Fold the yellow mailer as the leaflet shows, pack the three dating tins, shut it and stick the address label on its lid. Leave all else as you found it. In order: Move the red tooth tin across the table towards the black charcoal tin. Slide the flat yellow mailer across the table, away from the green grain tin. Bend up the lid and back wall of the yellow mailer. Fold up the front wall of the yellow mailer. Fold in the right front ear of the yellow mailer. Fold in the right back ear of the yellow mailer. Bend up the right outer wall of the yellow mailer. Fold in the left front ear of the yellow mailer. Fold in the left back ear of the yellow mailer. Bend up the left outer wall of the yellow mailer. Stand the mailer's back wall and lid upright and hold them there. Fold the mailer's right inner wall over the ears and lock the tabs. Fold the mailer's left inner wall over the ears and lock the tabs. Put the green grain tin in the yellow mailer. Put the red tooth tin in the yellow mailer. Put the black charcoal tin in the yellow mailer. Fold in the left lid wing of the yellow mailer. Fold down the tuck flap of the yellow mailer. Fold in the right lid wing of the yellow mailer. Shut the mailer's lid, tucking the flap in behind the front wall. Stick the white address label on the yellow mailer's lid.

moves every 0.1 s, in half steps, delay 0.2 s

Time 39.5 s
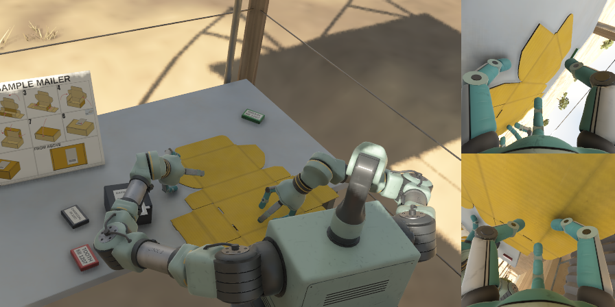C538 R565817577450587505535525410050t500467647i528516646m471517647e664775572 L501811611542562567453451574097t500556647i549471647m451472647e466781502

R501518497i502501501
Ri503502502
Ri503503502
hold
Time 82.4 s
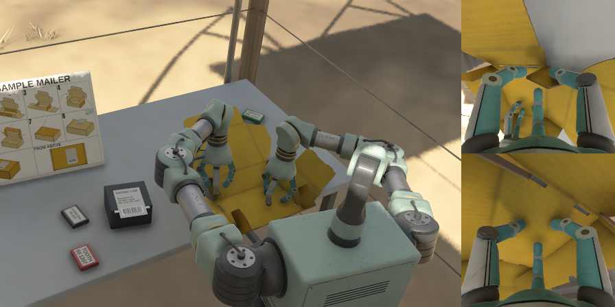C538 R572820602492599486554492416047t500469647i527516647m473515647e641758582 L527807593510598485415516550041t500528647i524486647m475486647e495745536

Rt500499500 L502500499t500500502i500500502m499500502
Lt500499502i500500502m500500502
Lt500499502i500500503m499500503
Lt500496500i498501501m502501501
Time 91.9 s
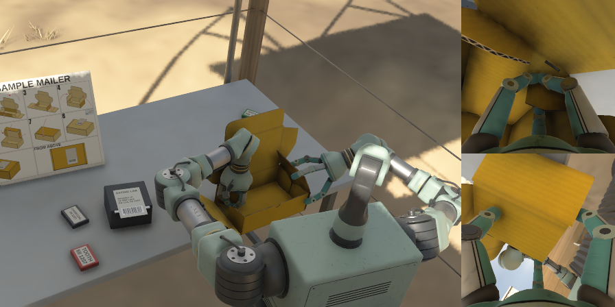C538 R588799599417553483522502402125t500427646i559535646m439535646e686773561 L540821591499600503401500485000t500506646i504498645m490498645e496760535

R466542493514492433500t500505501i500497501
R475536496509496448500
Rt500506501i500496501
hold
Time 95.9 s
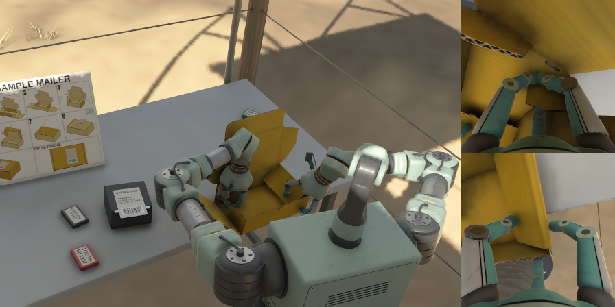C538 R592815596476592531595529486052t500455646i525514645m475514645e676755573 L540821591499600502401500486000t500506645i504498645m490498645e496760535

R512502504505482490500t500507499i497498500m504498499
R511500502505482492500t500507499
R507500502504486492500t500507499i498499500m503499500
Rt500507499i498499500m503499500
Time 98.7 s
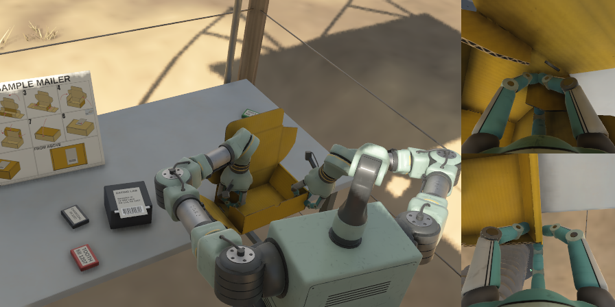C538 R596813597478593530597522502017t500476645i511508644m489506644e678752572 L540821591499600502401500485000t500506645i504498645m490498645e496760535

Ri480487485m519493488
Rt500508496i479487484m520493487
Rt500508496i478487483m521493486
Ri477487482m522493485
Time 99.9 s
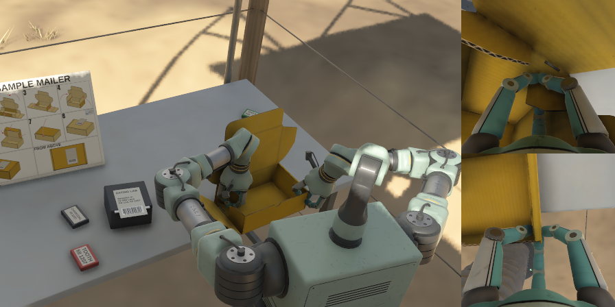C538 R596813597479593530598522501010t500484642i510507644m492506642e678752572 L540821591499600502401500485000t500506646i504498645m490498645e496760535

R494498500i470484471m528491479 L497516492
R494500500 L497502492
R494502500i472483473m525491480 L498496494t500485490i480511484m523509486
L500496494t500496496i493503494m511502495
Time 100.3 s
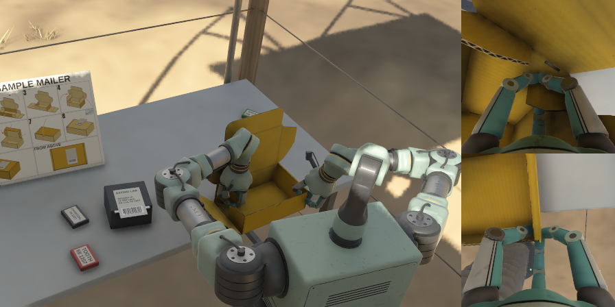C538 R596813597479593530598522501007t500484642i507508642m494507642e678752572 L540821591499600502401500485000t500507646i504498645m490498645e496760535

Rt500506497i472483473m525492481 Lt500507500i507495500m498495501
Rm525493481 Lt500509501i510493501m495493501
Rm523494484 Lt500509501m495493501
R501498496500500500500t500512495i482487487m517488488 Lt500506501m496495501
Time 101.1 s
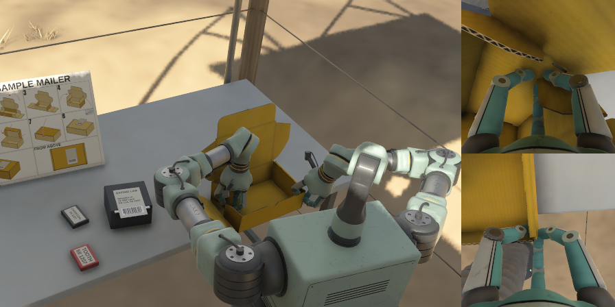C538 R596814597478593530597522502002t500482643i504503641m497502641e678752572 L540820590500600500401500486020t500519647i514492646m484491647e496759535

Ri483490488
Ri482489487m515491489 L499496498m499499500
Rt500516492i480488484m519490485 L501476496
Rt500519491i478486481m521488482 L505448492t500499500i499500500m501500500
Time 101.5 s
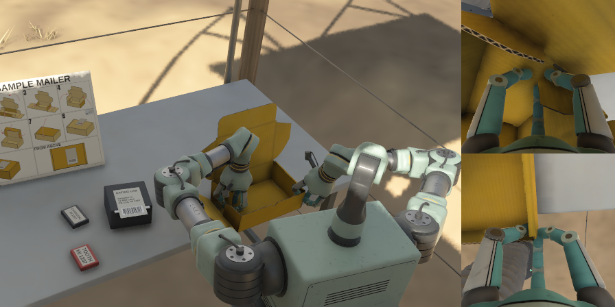C538 R596814597478593530597522502002t500481644i504503642m497501641e678752572 L540820590500600500401500486026t500521647i518490646m482490646e496759535

Rt500520490i477486479m522488480 L525426504504510494500t500495500i496502500m504502500
Rt501513494i482489485m516491487 L549416525512522485500
Rt501511495i483490487m515492489 L570412545518534479500t500495500i496502500m504503500
Rt501511495 L580412556521540475500t500495500i496502500m504503500
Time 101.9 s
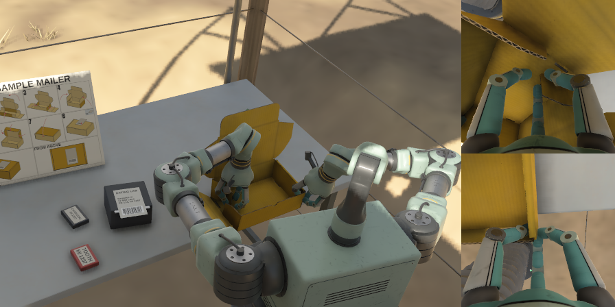C538 R596814597478593530598522502001t500482644i503503642m497501641e678752572 L541815590500600501401500487024t500520647i517490646m483490646e495756535

Ri483489486 L592426560525544474500t500495500i496502500m504503500
Rt500514494i483489487m516492488 L604450562527544475500t500495500i496502500m504502500
Rt501513494i482489485 L616474560530544476500t500495500i496503500m505502500
Rt501513494 L621488558530544478500t500495500i496503500m505502500
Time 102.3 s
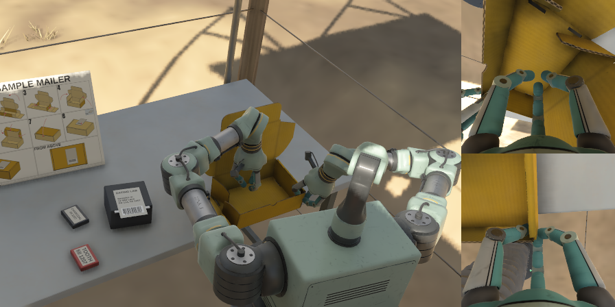C538 R596814597478593530597522502001t500482645i503503642m497501642e678752572 L553802598512599509401512506012t500514647i512493647m488493647e500751538

Rt501513494m517491488 L624494555533542479500t500495500i496503500m505503500
Rt500514494i483489487 L624494553533542479500t500495500i495502500m505503500
Rt500515493i482488486m517491487 L600496540528532483500t500498499i498501499m502502499
Rt500514494i483489487m516492488 L562496524t500494497i494503496m506504496
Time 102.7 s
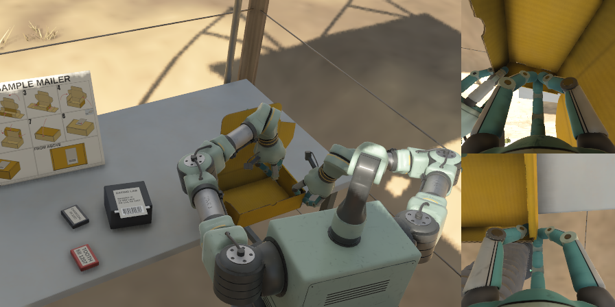C538 R596814597478593530597522502001t500482645i503503643m497501642e678752572 L571799608527594519407521531001t500508647i508496647m493495647e511753542

Rt500515493i482489486m517491487 Li494504496m507504496
L507496502m506504497
Ri481488485m518491486
Ri482488486m517491487
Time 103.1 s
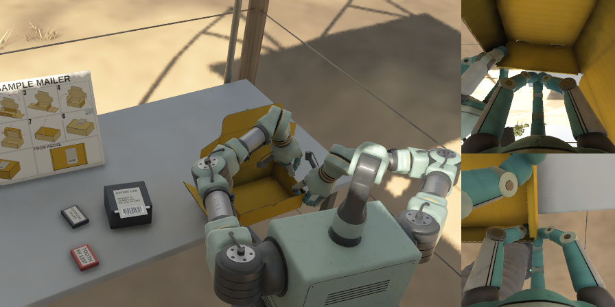C538 R596814597478593530597522502001t500482645i503503643m497501642e678752572 L584799613537590525414522546000t500507647i507496647m494496647e519755543

hold
Rt501515493i480487483m518491486
Ri481488484m517491487
L497496492
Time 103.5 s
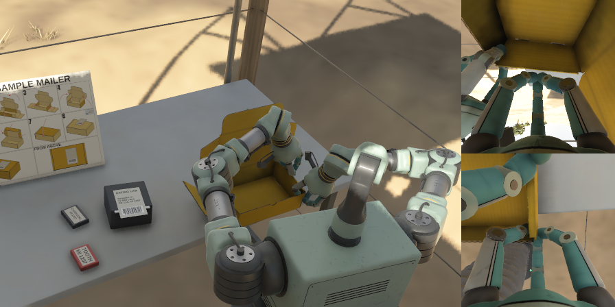C538 R596814597478593530598522502001t500482645i503503643m497500642e678752572 L584799613537589525414523547000t500507647i507496647m494496647e520756543

Ri482488486m518491487
Lt500495498m505503497
hold
Rt500517492i481488484m519491485
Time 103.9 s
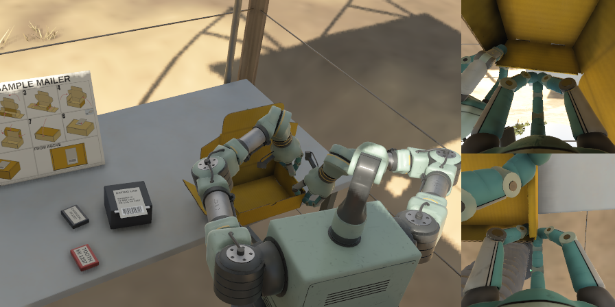C538 R596814597478593530597522502001t500482645i503503643m497500642e678752572 L584799613537589525414523546000t500507647i507496647m494496647e519756543

Rt500516493i482488485m518491486
hold
Rt501513494i485490488m515493489 L497500499500504500500i494503498
Rt500511495i488492491m512494492 L493512505500512500500
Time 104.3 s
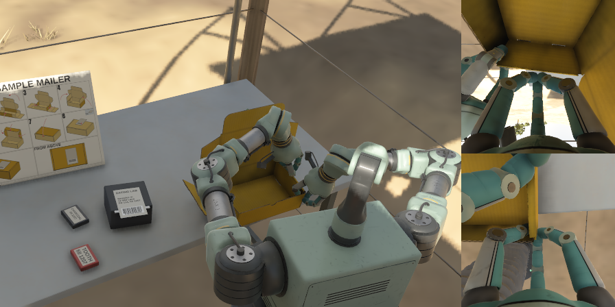C538 R596814597478593530597522502001t500482646i503503644m497500643e678752572 L584799613537589525414523546000t500506647i507496647m494495647e519756543

Rt500508497i491494494m508497495 L490524508500518500500t500496497
Rt500506498i494495496m506498497 L491532505500516500500i495503497
Ri493495495 L494534502i494504497
Rt500507497i492495495 L497538499t500492496i491506494m511506494
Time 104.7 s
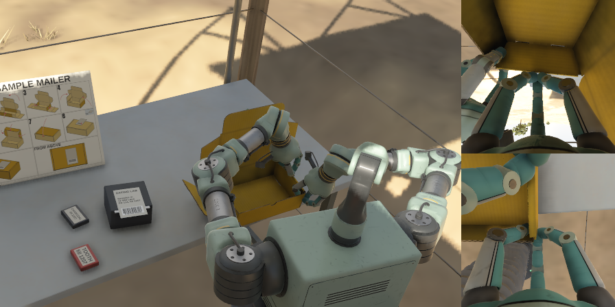C538 R596814597478593530597522502001t500481646i503503644m497500643e678752572 L584800614538589524416522550000t500506647i507496647m494495647e520756543

Ri492495495 L501538496500502500500t500490496i490507494m512507493
Ri493495496m506498497 L501538497t500491496
Rt500506498i493496496m505499498 Lt500492497i492508495
hold
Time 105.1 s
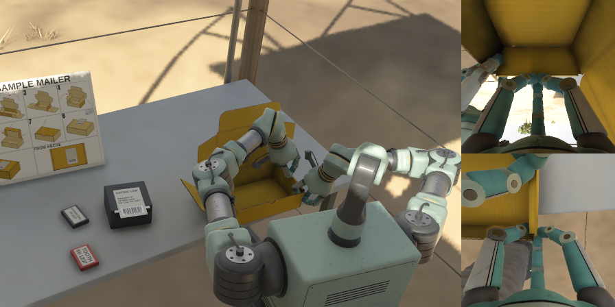C538 R596813597478593531597522501003t500481646i505503645m497500643e678752572 L583802614540589523419522554000t500505646i504494646m493495647e520757543

Rt500505498 Lm512508493
Ri494496497 Lt500494497
Rm504499498 Lm512507493
Ri495496497 Li494509497
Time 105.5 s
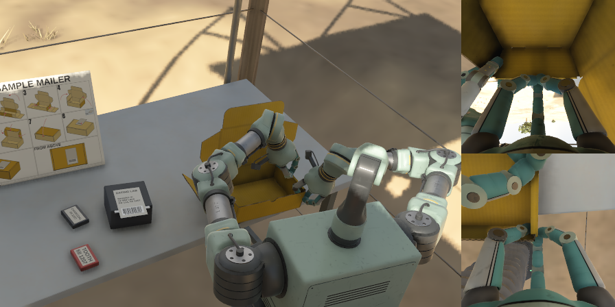C538 R596813598478593530597523501002t500482646i504504645m497501644e678752572 L582803615540589523419522554000t500504646i503493645m492495648e520758543

hold
Rt500508497i490493493m509496495 L502518495t500490495i490512493m517510489
R499502498t500516492i481487484m518490486 L502486495t500483489i481517484m527515479
R498502501500500500500t500512494i485490489m514493490 L493460488498500501500t500481488i479517482m529516477
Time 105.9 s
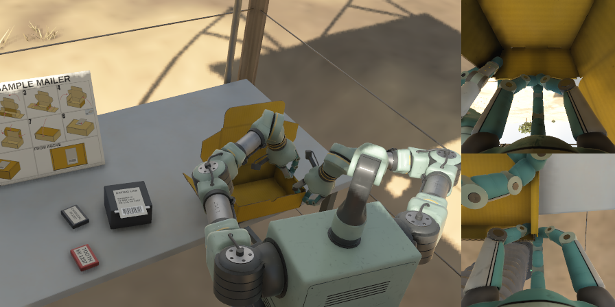C538 R596813598478593530597523501003t500482646i504504645m497501644e678752572 L582803615540589523419522554000t500504645i502493645m492495648e520758543

Rt500503499i497498498m503499498 L465452462505506496500t500490493i488511490m519510486e433500486
R499498503t500498500i502501500m499501500 L427454435512510493500t500501498i500504498m505502495
Rt500497500i503502500m497502500 L398470412517514489500t500516501i514495502m490494499
R497492497t500496500i503502501m496503501 L383482402519516489500t500508501i508499502m497497500
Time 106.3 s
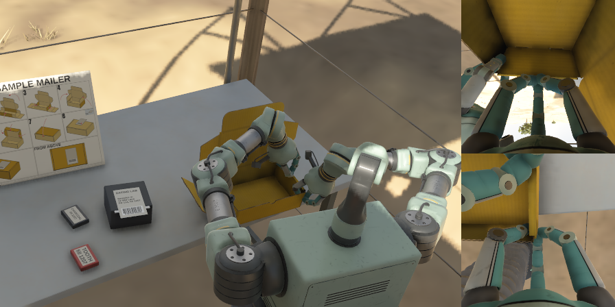C538 R596814598478593530597523501002t500481646i504503645m497500643e678752572 L582800613540589522419523555000t500504646i503493645m492496648e518756542

R499474492t500495500i505504500m493505501 L385486399519516489500t500513502i513496502m490493501
R505454490t500490500i513507501m486509502 L386488397520516491500t500505501i506498501m495497501
R506438487t500492500i513507501m486509502 L389490396520516491500t500512500i511494500m489493500
R501436491496508501500t500497500i509504501m491506502 L392492390520516491500t500503500i504498500m496498500
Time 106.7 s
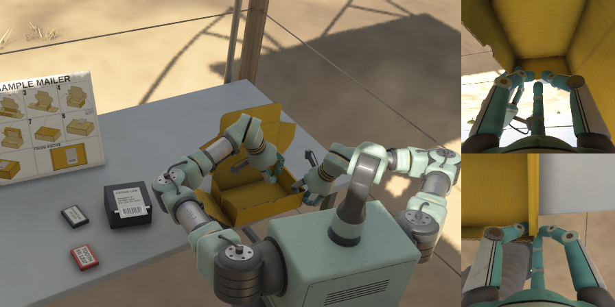C538 R596813598478593530597522501012t500476646i508506645m493503644e678752572 L566796601547584528425521562015t500516647i513492647m487493647e493763533

R484448502485536505500t500503500m496503501 L394494390520516491500t500509500i509495500m491495500
R463464516475564507500t500505500m498501501 L404494399520516491500t500515500i514492500m487492500
R449478525467586508500t500505500 L431496427t500522500i519489500m481489500
R443484529463598509500i501500500
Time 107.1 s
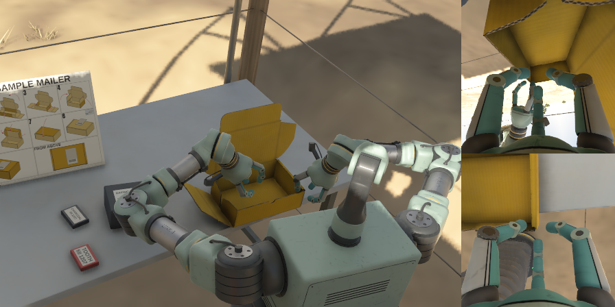C538 R596804597479593529597523496034t500471646i520512646m480511646e678747573 L549795585553578533431517570034t500525647i521488647m478488647e472769516

R443486529464602507500
R443488529466604506500
R445488529469604503500
R442486528470606500500
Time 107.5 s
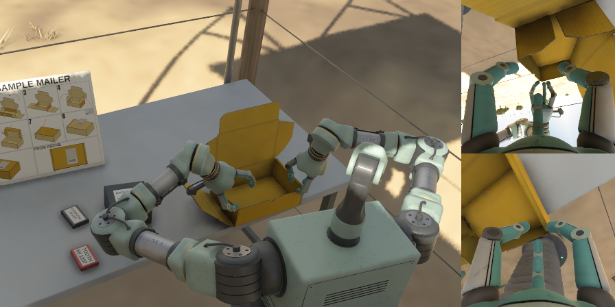C538 R588802601486597520582522448033t500475646i521512646m479512647e666747578 L541795576557574535435515575075t500546647i539477647m461477647e464771505

R438486529473606495500
R438492529474602493500
R451512524480586492500
R468540516485566495500 L501498497
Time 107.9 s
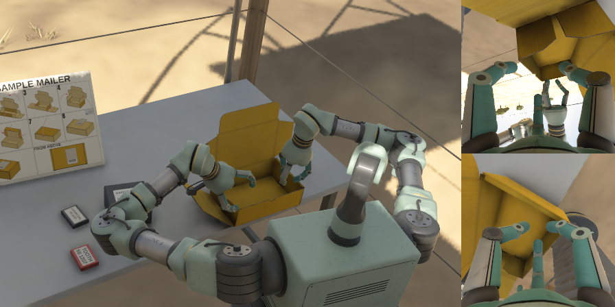C538 R580800606494599509541511409033t500476646i521512646m479512647e651748582 L541795576557575534435515575077t500547647i540477647m460477647e464771504

R484574508492542496500
R494596502
R500602500
R502594499
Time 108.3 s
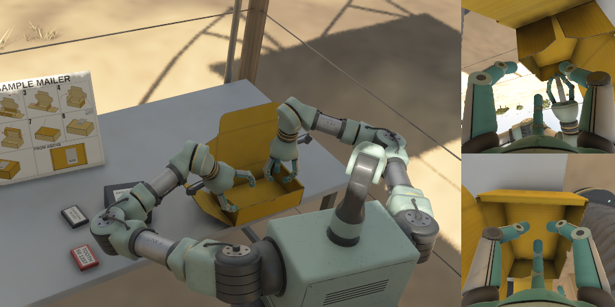C538 R573805609500600500502500400033t500476646i521512646m479512647e639750583 L540795576557574534435515575077t500547647i540477647m460477647e464771504

R501578497
R501560497
R501536497
hold
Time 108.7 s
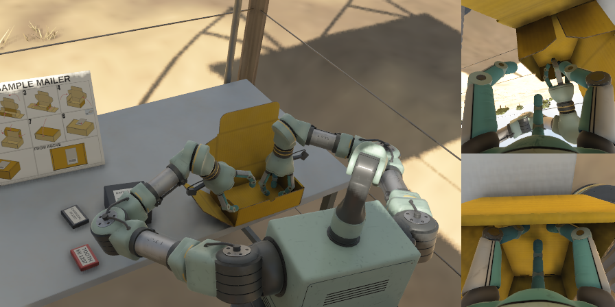C538 R573820609500600500498500400033t500476646i521512646m479512647e638760582 L541795576557575534435515575077t500547647i540477647m460477647e464771504

R501528497t500503499i495498499m505497499
Rt500509497i489494496m511494496
Rt500514494i482490492m518489491
Rt500513495i484490492m517490491
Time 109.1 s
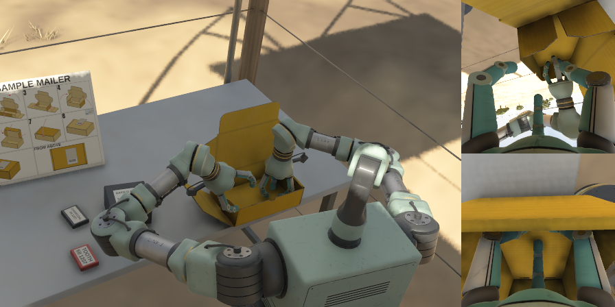C538 R573821609499600501498501400032t500476646i522512645m480512646e638761582 L541794576557574535435515575077t500547647i540477647m460477647e464772505

Rt500493504i509505505m490505505
Rt500484509
Rt500481510i515510508m485509508
Rt500480509i515510507m485510507 L502498499
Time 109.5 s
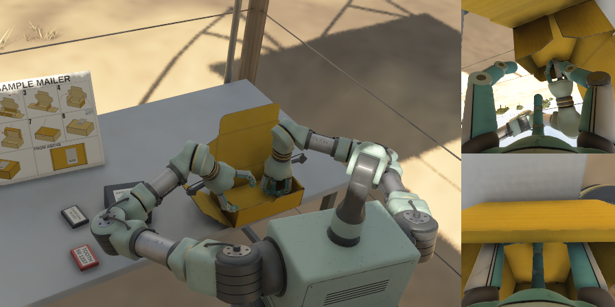C538 R573822610499600502498502400001t500490639i507504639m493503639e638761582 L541795576557575534435515575077t500547647i540477647m460477647e464772505

Rt500481507i515510506m486510506
Rt500480507i515510506m485510506
R501500502500500500500t500479506i514510506m485509505 L501500502
R503502501t500479506i514509506m486509505
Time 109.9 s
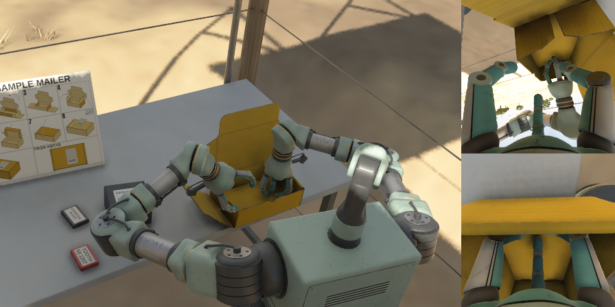C538 R573821609499600501498501400019t500483644i516509644m485509644e638761582 L541794576557574535435515575077t500547647i540477647m460477647e464772505

Rt500481505i513508505m487507504
hold
Rt500493501
R505512496t500497500m497501501
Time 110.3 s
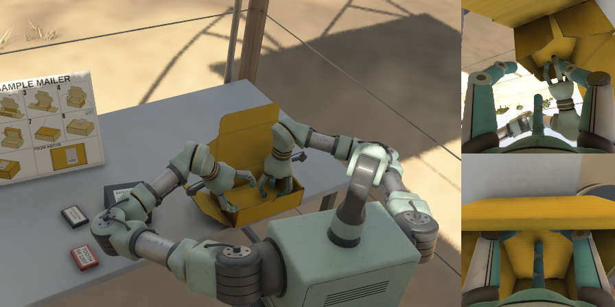C538 R572820610499600502498502400043t500468649i522514647m475516648e638760582 L541795576557574534435515575077t500547647i540477647m460477647e464772505

R510526492497500499500t500501500i507503502m499500501 L504496499
R513538489495498498500t500505499i506502501m500499500
R515542488t500508498i505501501m502498500 L504496501
Rt500510498i504500502m503497500 L504496501
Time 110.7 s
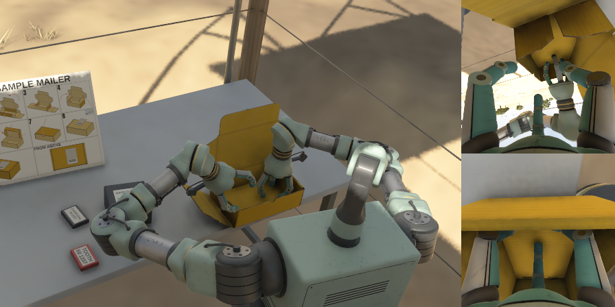C538 R572820610499600501498501400050t500463650i525515648m472517648e638760582 L541795576557574535435515575077t500547647i540477647m460477647e464772505

Rt500513498m505497500
Rt500513498i503501502m507497500 L503498503500500500500
Rt500511498i503501502m509497500
Rt500508498i502501502m510498500
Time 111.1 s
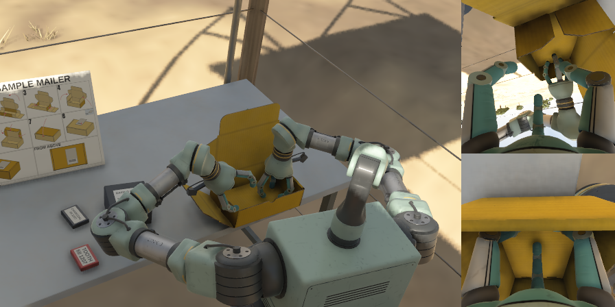C538 R572820609498600501499501400043t500470648i524513647m471514648e638761582 L541794576557574535435515575077t500547647i540477647m460477647e464771505

Rm512498499 L503500501
Rt500499500i501503502m513499499
Rt500496501i500503503m514499499 L503502503
Ri499503503m515499499
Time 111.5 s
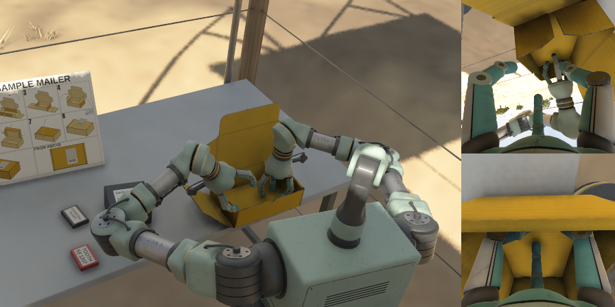C538 R572820609498600499499499400036t500480646i524511646m471512647e638761582 L541794576557574535435515575077t500547647i540477647m460477647e464771505

Rm515499498
Ri499504503m512500499
Rt500497501m507500499
Rt500496501m502501499
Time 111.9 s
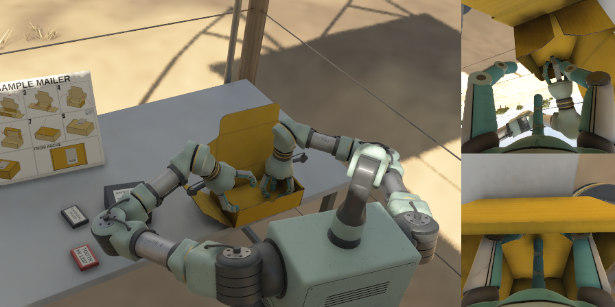C538 R573821609499600499499499400027t500478646i521511646m484511646e638761582 L541794576557574535435515575077t500547647i540477647m460477647e464772505

R501500502m499501500
Rt500495502i502504504m496502501
Rt500495502m493501501
Rt500496502i503503503m493501501
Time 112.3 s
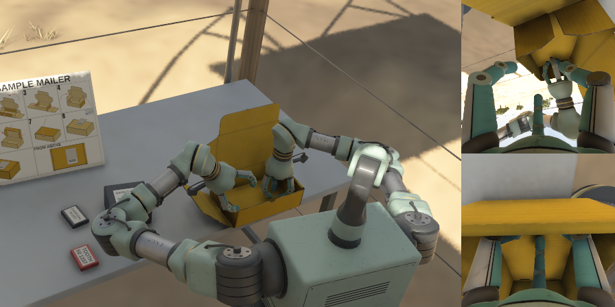C538 R574821609501600499499499400025t500477645i519512646m488511645e638760582 L541795576557574535435515575077t500547647i540477647m460477647e464772505

Rt500499501m494500501
R502508495501500504500t500502500
R504522492i503501501 L501496496
R503532490503500503500t500502499 L499496496
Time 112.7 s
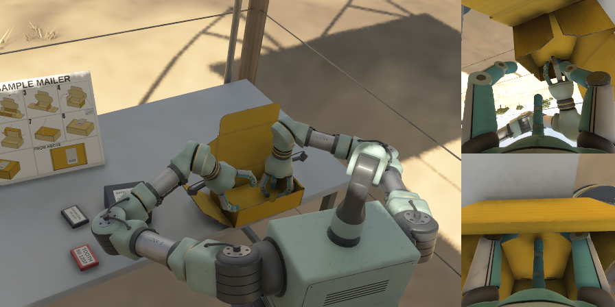C538 R573820609501600499499499400034t500473648i521514648m480512646e638759582 L541795576557574535435515575077t500547647i540477647m460477647e464772505

R504534492
L499498498
Rt500502499
Rt500503499
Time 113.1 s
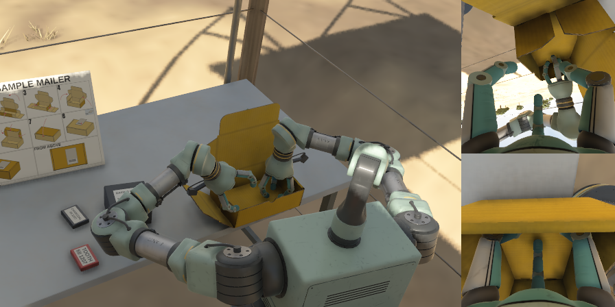C538 R573821609500600501498501400033t500474647i521512646m479511646e639760582 L541794576557574535435515575077t500547647i540477647m460477647e464771505

hold
Ri502502503m499501501
Rm499502501
Rt500503500
hold
L500498500
hold
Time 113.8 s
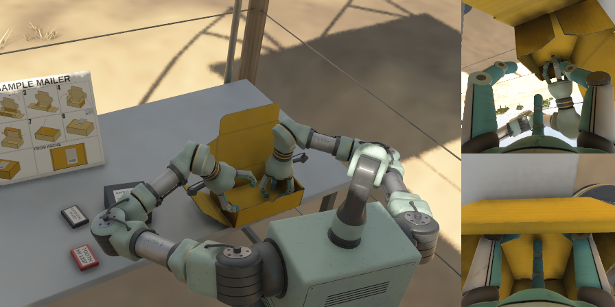C538 R573821609500600501498501400032t500476647i521513646m479512646e638760582 L541794576557574535435515575077t500547647i540477647m460477647e464771505

hold
Rm499502502 L483498459504504492500
Ri502501504 L466498419505510485500
L450498382509514478500
L444496365510516475500
L443498361510516475500
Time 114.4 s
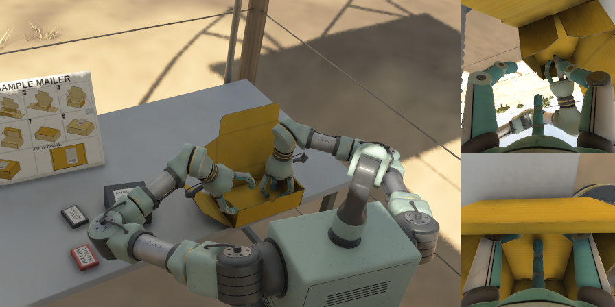C538 R573821609499600501498501400032t500476647i521513646m479512646e638760582 L539794571560572535437516576077t500547647i540477647m460477647e461773500

Rt500499500 L447504366511514477500
Rm498504502 L459530394511510483500
R505532496501498502500 L477534432509506488500
Rt500499501i503503504m498505502 L490528467
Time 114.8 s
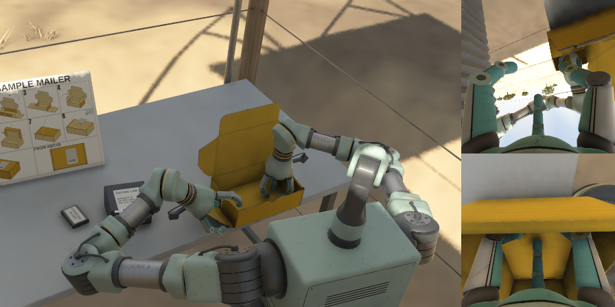C538 R573821609500600500498500400030t500478646i521511646m479510646e638760582 L531794550571562533445519581077t500547647i540477647m460477647e452776475

hold
R503532497t500498500i503504504m498506502 L502504499
hold
Rm498506502
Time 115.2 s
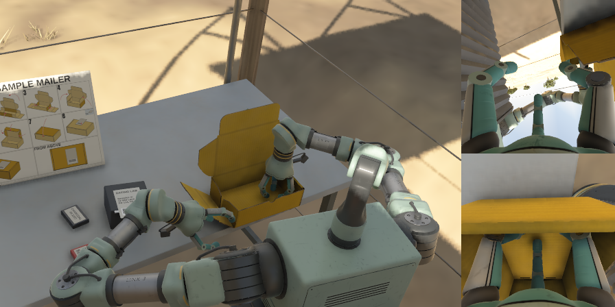C538 R573821609499600501499501400030t500477647i521511646m479510646e639761582 L527798542575557534448518584077t500547647i540477647m460477647e450777462

R503500501500500500500i503504504m498506502
Rm498507502
hold
R501502497 L502496499
